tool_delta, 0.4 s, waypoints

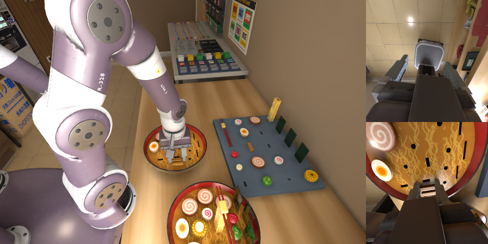R -38 513 389, 1 100 1, 100 -1 10, 39. L -441 516 513, 0 100 0, 100 0 -9, 94. Base. Camera 594, -2 67 75, 100 3 0

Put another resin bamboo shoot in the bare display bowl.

R501501500500500500515 L500500500500500500500 B500500500
